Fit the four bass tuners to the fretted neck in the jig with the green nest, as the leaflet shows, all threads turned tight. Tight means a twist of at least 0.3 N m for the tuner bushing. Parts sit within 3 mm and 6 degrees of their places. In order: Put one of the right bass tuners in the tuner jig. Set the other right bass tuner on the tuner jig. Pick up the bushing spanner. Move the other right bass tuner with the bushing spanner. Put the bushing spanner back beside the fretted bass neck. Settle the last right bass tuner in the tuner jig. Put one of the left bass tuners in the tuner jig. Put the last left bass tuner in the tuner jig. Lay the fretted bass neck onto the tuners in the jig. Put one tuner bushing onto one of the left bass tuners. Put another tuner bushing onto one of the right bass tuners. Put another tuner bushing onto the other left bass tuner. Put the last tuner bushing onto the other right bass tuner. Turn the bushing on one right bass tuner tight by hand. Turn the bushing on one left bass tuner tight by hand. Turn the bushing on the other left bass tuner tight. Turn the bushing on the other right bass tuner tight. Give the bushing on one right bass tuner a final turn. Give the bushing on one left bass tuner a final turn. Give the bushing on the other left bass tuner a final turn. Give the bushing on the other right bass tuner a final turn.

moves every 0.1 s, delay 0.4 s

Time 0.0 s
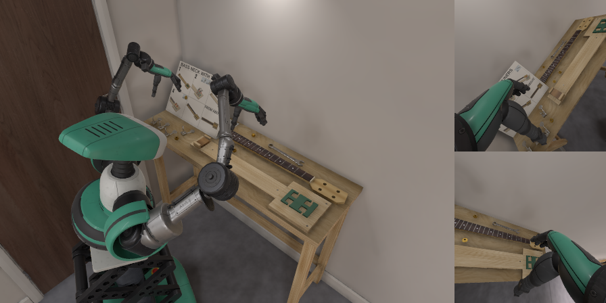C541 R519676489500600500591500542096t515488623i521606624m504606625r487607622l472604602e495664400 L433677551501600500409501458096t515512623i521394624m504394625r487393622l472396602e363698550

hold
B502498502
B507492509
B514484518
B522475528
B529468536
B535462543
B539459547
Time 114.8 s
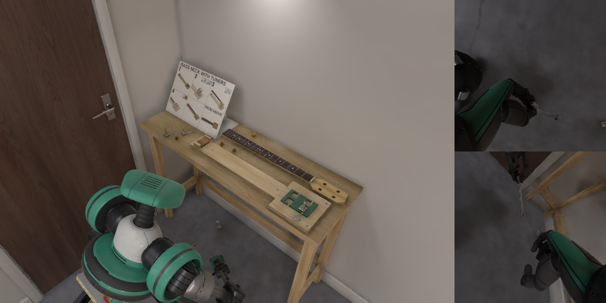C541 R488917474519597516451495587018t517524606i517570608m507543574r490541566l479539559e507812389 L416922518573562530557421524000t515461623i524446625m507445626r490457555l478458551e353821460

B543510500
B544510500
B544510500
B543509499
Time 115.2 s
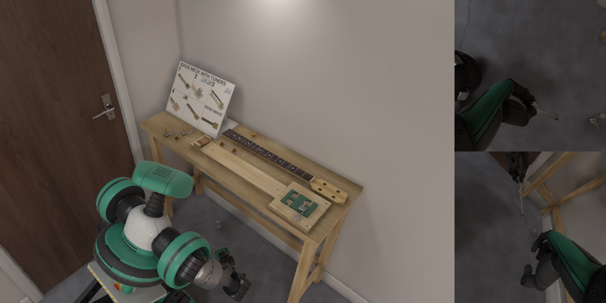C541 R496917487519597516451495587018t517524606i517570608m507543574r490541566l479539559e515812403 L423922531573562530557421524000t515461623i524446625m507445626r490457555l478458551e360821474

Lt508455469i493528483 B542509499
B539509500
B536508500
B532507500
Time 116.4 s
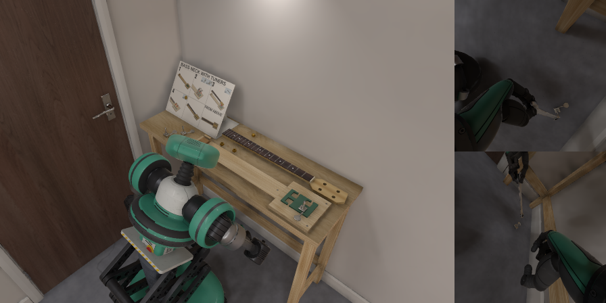C541 R517918524518597516451495587018t517524606i517570608m507543574r490541566l479539559e535812438 L445923568573562530557421524000t515461623i524446625m507445626r490457555l478458551e381821510

hold
L502508500501500497500
L505516500503500494500
L506521499503500492500
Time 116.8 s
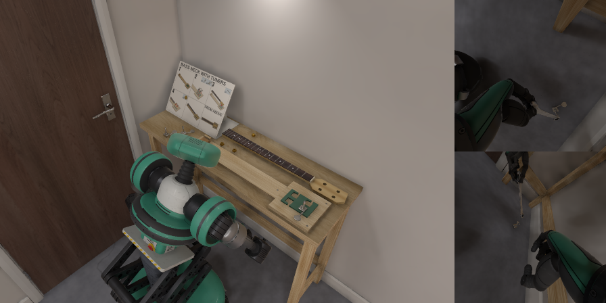C541 R518917525519597516451495587018t517524606i517570608m507543574r490541566l479539559e535812438 L446922569573562530557421524000t515461623i524446625m507445626r490457555l478458551e381821510

L506521499503500492500
L506521499503500492500
L505519500503500493500
L502512500502500495500
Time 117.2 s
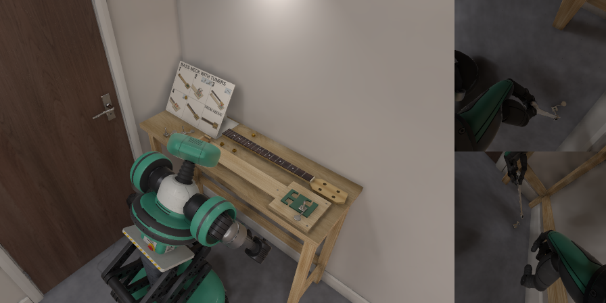C541 R518917525519597516451495587018t517524606i517570608m507543574r490541566l479539559e535812438 L447928569577556532551417522000t515461623i524446625m507445626r490457555l478458551e385822511

L500504501501500498500
L499500500
hold
hold
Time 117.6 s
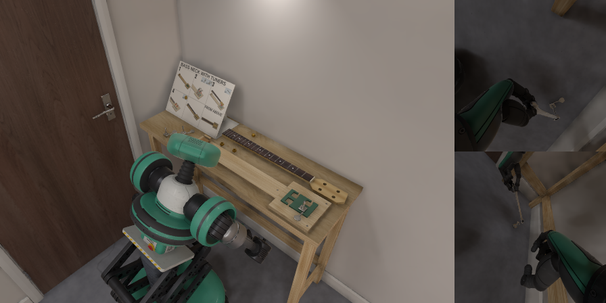C541 R518917525519597516451495587018t517524606i517570608m507543574r490541566l479539559e535812438 L450935569582547534543412518000t515461623i524446625m507445626r490457555l478458551e390824515

hold
hold
L501499500
hold
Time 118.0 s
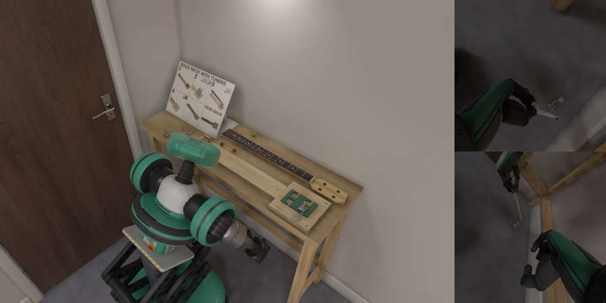C541 R518917525519597516451495587018t517524606i517570608m507543574r490541566l479539559e535812438 L449935569582547534543412518000t515461623i524446625m507445626r490457555l478458551e390824515

hold
hold
L500502500
L500504500
L500505500
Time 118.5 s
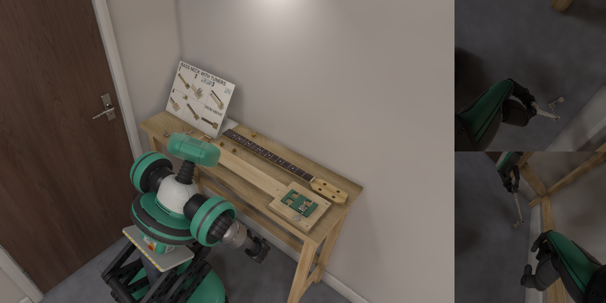C541 R518917525519597516451495587018t517524606i517570608m507543574r490541566l479539559e535812438 L450935569582547534543412518000t515461623i524446625m507445626r490457555l478458551e391824515

L500505500
L500505500
L499505500
L500505500
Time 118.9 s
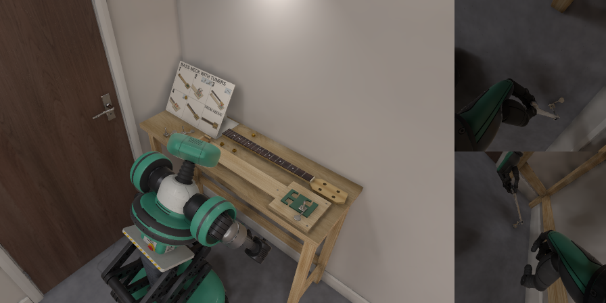C541 R518917525519597516451495587018t517524606i517570608m507543574r490541566l479539559e535812438 L450937570582547534543412518000t515461623i524446625m507445626r490457555l478458551e392824516

L500505500
L500503500
hold
hold
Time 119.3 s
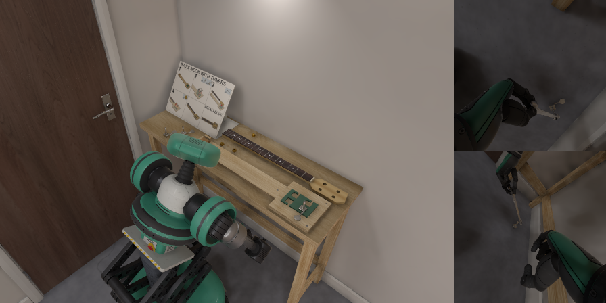C541 R518917525519597516451495587018t517524606i517570608m507543574r490541566l479539559e535812438 L450939570582547534543412518000t515461623i524446625m507445626r490457555l478458551e395825518

hold
L500501500
L500503500500500501500
L501503500
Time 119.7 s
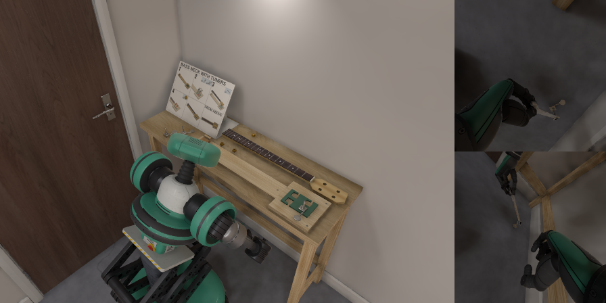C541 R518917525519597516451495587018t517524606i517570608m507543574r490541566l479539559e535812438 L450940570582547534543412518000t515461623i524446625m507445626r490457555l478458551e396825518

L501503500
L501503500
L501503500500500501500
L500501500
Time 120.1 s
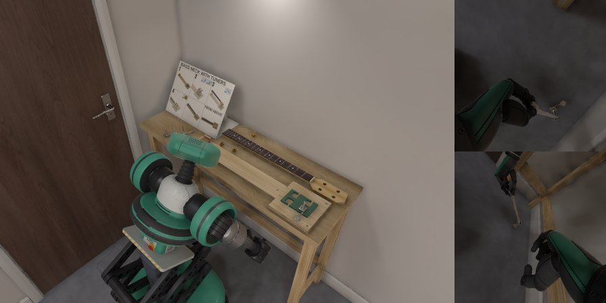C541 R518917525519597516451495587018t517524606i517570608m507543574r490541566l479539559e535812438 L450941570581548534544412518000t515461623i524446625m507445626r490457555l478458551e398825519

L500500500500500500500
hold
hold
hold
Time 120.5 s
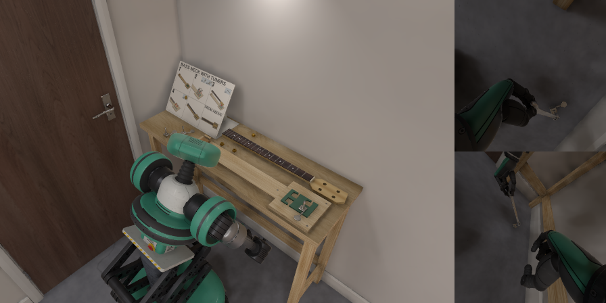C541 R518917525519597516451495587018t517524606i517570608m507543574r490541566l479539559e535812438 L450942570581549534545413519000t515461623i524446625m507445626r490457555l478458551e400825520

L501501501499500501500
L502502501499500503500
L501501501498501504500
L497500500498502505500
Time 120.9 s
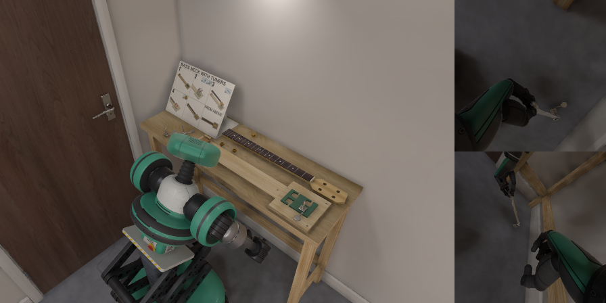C541 R518917525519597516451495587018t517524606i517570608m507543574r490541566l479539559e535812438 L450942570581549534545413519000t515461623i524446625m507445626r490457555l478458551e400825520

L492498500498504505500
L487496498499505504500
L484495497499506503500e481496502
L482495497499506503500
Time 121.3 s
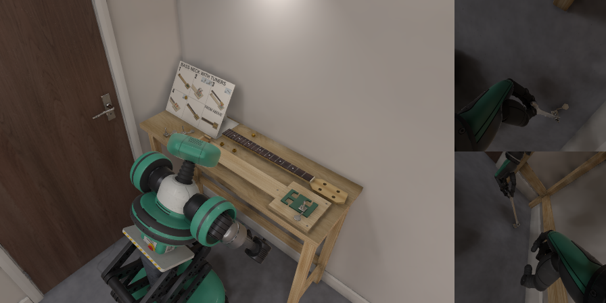C541 R518917525519597516451495587018t517524606i517570608m507543574r490541566l479539559e535812438 L450943570578554531550416520000t515461623i524446625m507445626r490457555l478458551e401825521

L482495498499506503500
L481495497499506503500
L481494498500506503500
L482495497499506503500
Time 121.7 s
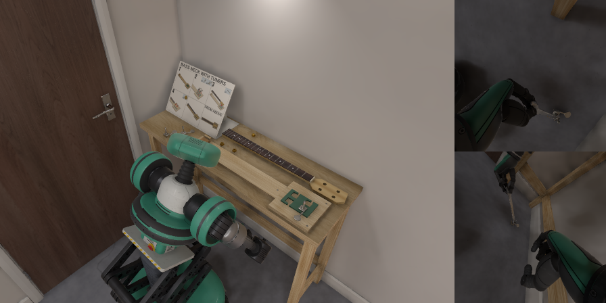C541 R518917525519597516451495587018t517524606i517570608m507543574r490541566l479539559e535812438 L444942569578558525556419518000t515461623i524446625m507445626r490457555l478458551e395824522

L482495497499506503500
L483495498499506502500
L488497498
L496498499500502500500t507455470i493529482m498524485
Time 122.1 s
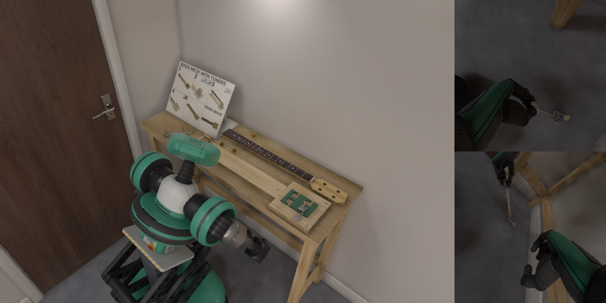C541 R518917525519597516451495587018t517524606i517570608m507543574r490541566l479539559e535812438 L436940567576563516561422513000t515461623i524446625m507445626r490457555l478458551e388822521

L500499499
hold
hold
L498495501500502503500
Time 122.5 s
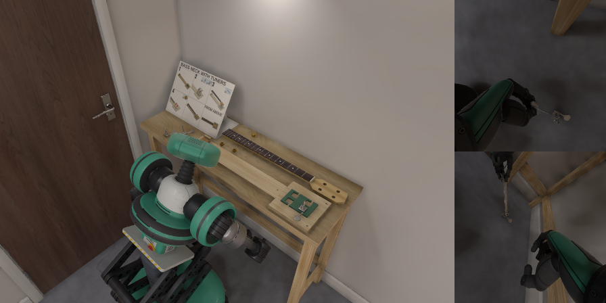C541 R518917525519597516451495587018t517524606i517570608m507543574r490541566l479539559e535812438 L432939566576564513563423511000t515461623i524446625m506445626r490457555l478458551e384820522

L495491502499504506500
L493489503499505508500
L493489503499505508500
L494489503499505508500
L494488503500505508500
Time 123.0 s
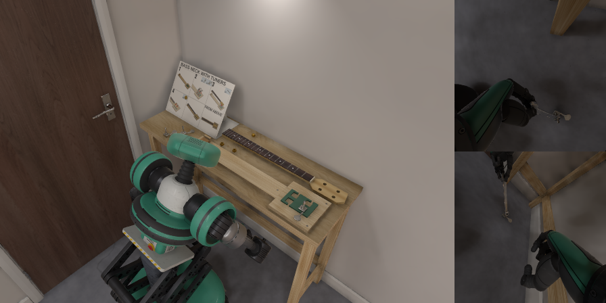C541 R518917525519597516451495587018t517524606i517570608m507543574r490541566l479539559e535812438 L431938567574566511565425510000t515461623i523446625m506445626r490457555l478458551e382819522

L496488503500505508500
L496488504500505508500
L497487505500505508500
L497487504500505508500
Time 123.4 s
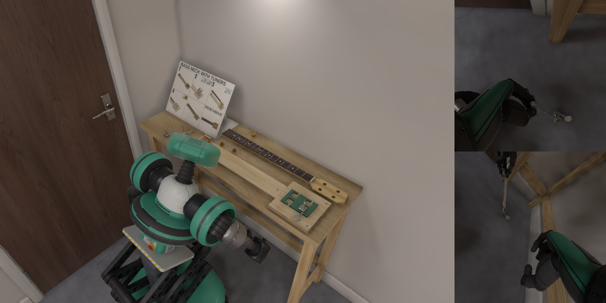C541 R518917525519597516451495587018t517524606i517570608m507543574r490541566l479539559e535812438 L428935568567574505574433506000t515461623i523446625m506445626r490457555l478458551e379817524

L497487504500505509500e497495510
L497488504500505508500
L498492503500503505500
hold
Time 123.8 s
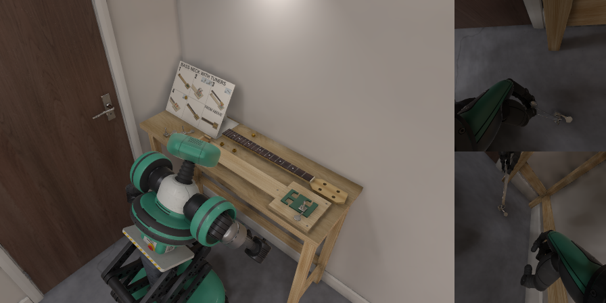C541 R518917525519597516451495587018t517524606i517570608m507543574r490541566l479539559e535812438 L426929569557582500582443500000t515461623i523446625m506445626r490457555l478458551e377816526

hold
hold
L501496501500502503500
L501493503500504506500
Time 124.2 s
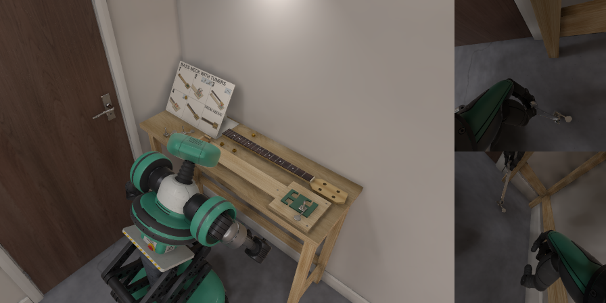C541 R518917525519597516451495587018t517524606i517570608m507543574r490541566l479539559e535812438 L425926570550587498587450496000t515461623i523446625m506445626r490457555l478458551e376815528

L502491504501506507500
L501492504501506507500
L501492504501506507500
L501491505501506507500
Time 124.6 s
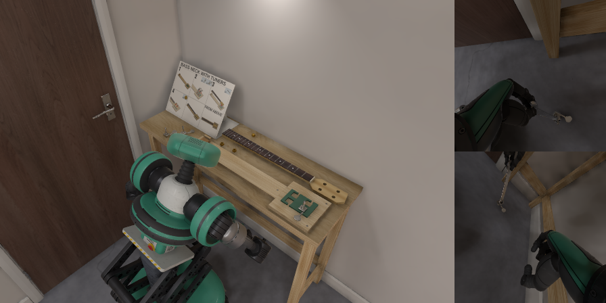C541 R518917525519597516451495587018t517524606i517570608m507543574r490541566l479539559e535812438 L425925570547588497588453494000t515461623i523446625m506445626r490457555l478458551e377815529

L501491503501506508500
L502491503502506508500
L502492503502506507500
L501493502501506507500
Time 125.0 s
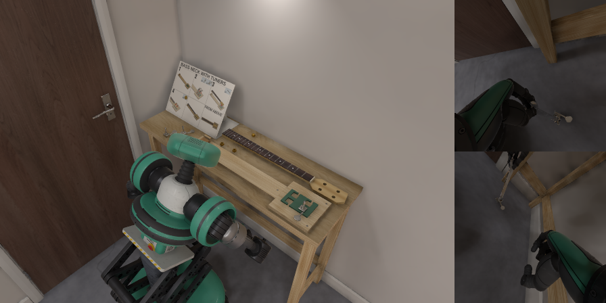C541 R518917525519597516451495587018t517524606i517570608m507543574r490541566l479539559e535812438 L425923572538592495591461487000t515461623i523446625m506445626r490457555l478458551e378814531

L501494501502506507500
L502494500502506507500
L502495499502506507500
L502494500503506507500
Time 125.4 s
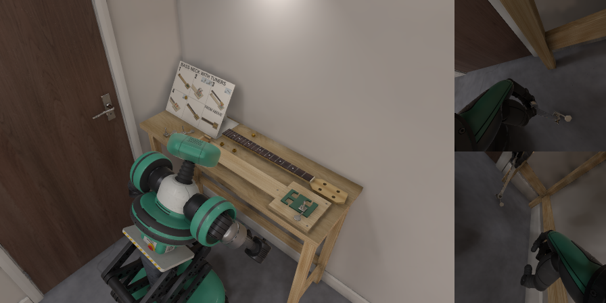C541 R518917525519597516451495587018t517524606i517570608m507543574r490541566l479539559e535812438 L425920573528596494593471478000t515461623i523446625m506445626r490457555l478458551e380815533

L502495499503506507500
L502495498503506507500
L501496498502506507500
L501496499502506507500
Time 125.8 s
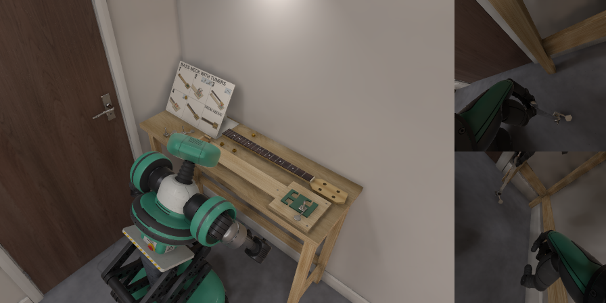C541 R518917525519597516451495587018t517524606i517570608m507543574r490541566l479539559e535812438 L426918573518598495593482470000t515461623i523446625m506445626r490457555l478458551e382815533

L501496499503506507500
L502496498503505506500
L501497499502503504500
hold
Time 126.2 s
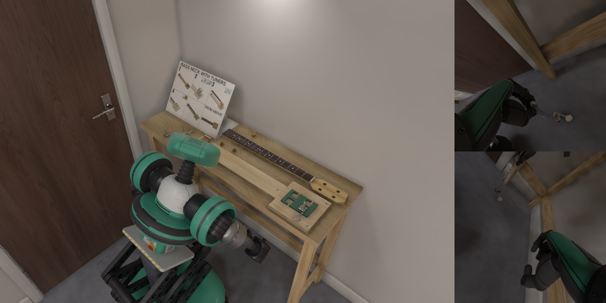C541 R518917525519597516451495587018t517524606i517570608m507543574r490541566l479539559e535812438 L426916573507600497592492461000t515461623i523446625m506445626r490457555l478458551e385816534

L500499500
hold
hold
L500499498502502503500
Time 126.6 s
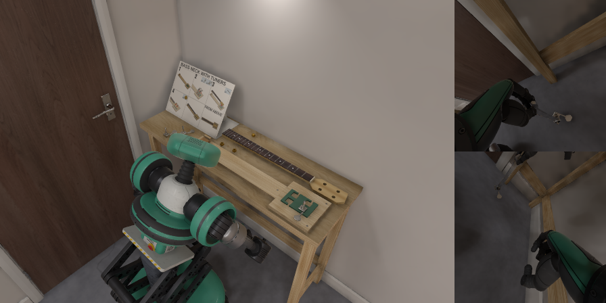C541 R518917525519597516451495587018t517524606i517570608m507543574r490541566l479539559e535812438 L426915572500600500590500456000t515461623i523446625m506445626r490457555l478458551e386817534

L500500498503504506500
L500500497504504507500
L500500498504504507500
L500500497504504507500
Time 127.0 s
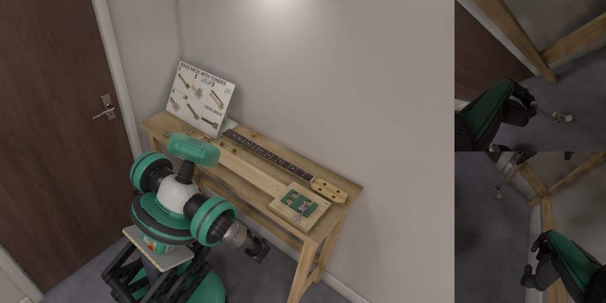C541 R518917525519597516451495587018t517524606i517570608m507543574r490541566l479539559e535812438 L426915572499600501589501455000t515461623i523446625m506445626r490457555l478458551e387817533

L501500498504504507500
L500500498505504507500
L500500497505505507500
L499501497505505507500t508456471m498525484
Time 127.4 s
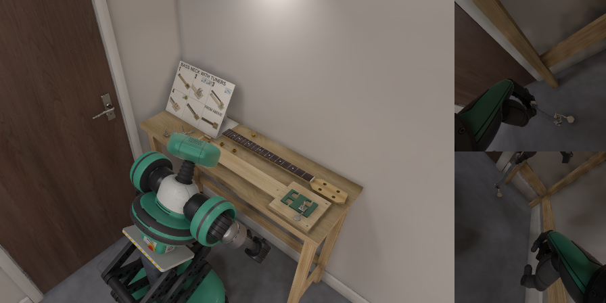C541 R518917525519597516451495587018t517524606i517570608m507543574r490541566l479539559e535812438 L426916571488599507585514450000t515461623i523446625m506445626r490457555l478458551e390819533

L499502497505504507500
L499503496505504506500
L498504495505504506500
L497505495505504507500
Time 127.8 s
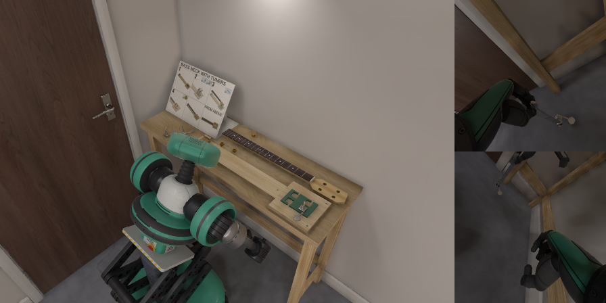C541 R518917525519597516451495587018t517524606i517570608m507543574r490541566l479539559e535812438 L425916571480597513581524446000t515460623i523446625m506445626r490457555l478458551e394820531

L497505495505504507500
L497504495506504506500
L497504495506504506500
L497505495506503506500
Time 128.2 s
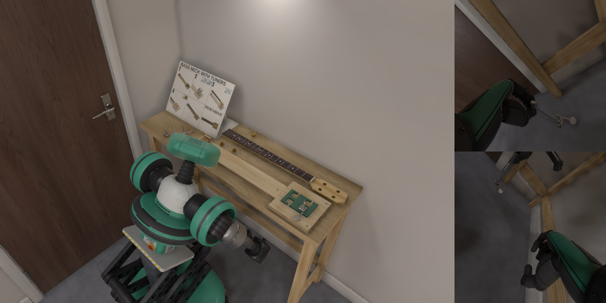C541 R518917525519597516451495587018t517524606i517570608m507543574r490541566l479539559e535812438 L424918569473594521575535444000t515460623i523446625m507445626r490457555l478458551e399822529

L497505494505503506500
L497505494505504507500
L497505495506504507500
L498505495506504506500
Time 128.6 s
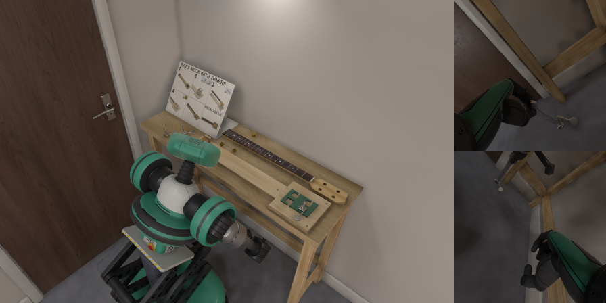C541 R518917525519597516451495587018t517524606i517570608m507543574r490541566l479539559e535812438 L422920567465589531568546443000t515460623i523446625m507445626r490457555l478458551e404824526

L497504495505504506500
hold
hold
hold
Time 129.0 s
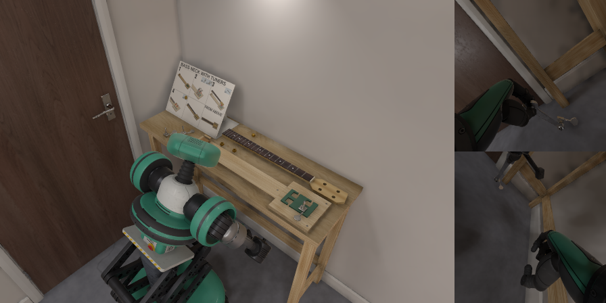C541 R518917525519597516451495587018t517524606i517570608m507543574r490541566l479539559e535812438 L421922566460583538561555443000t515460623i523446625m507445626r490457555l478458551e413825521

hold
L499498499501502501500
L499496498502503502500
L499494497502504502500
L499493497502504501500
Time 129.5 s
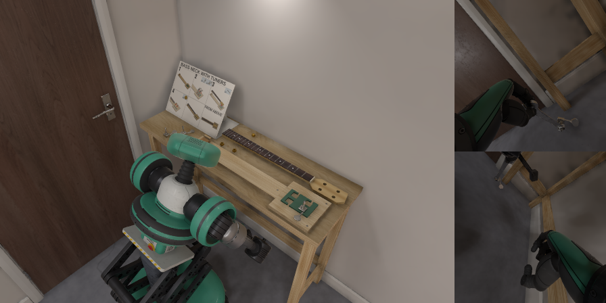C541 R518917525519597516451495587018t517524606i517570608m507543574r490541566l479539559e535812438 L421923565458581541558558443000t514460623i523446625m507445626r490457555l478458551e416826520

L498494497502504501500
L499495497502504502500
L499494498502504502500t509457471i493530481m497526482
L500494498502504501500
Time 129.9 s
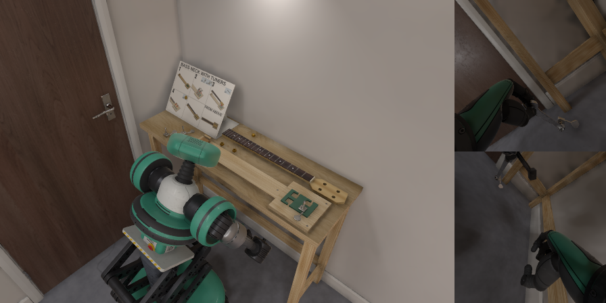C541 R518917525519597516451495587018t517524606i517570608m507543574r490541566l479539559e535812438 L420921565458580544554560442000t514460623i523446625m507445626r490457555l478458551e413826520

L499494498502504501500
L499495497502504502500e494499504
L499496498e496499504
Le499499502
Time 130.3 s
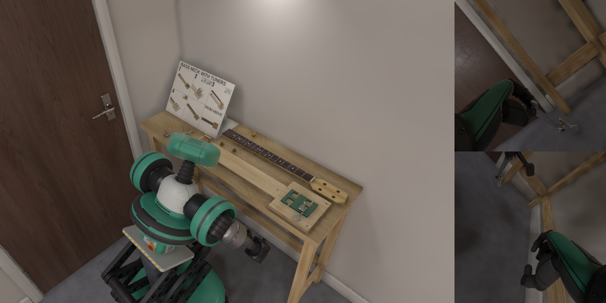C541 R518917525519597516451495587018t517524606i517570608m507543574r490541566l479539559e535812438 L420919564460578548550563440000t515460623i523446625m507445626r490457555l478458551e409826520

hold
hold
hold
hold
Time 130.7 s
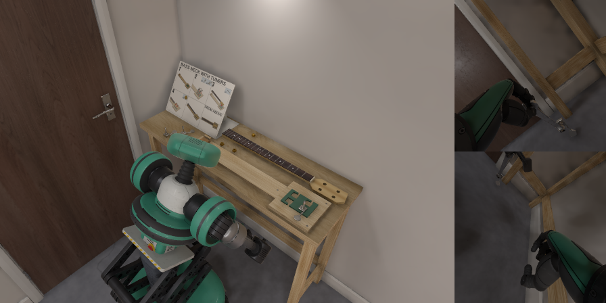C541 R518918525519597516451495587018t517524606i517570608m507543574r490541566l479539559e535813438 L420918563461576551546564439000t515460623i523446625m507445626r490457555l478458551e407826521

hold
hold
hold
hold
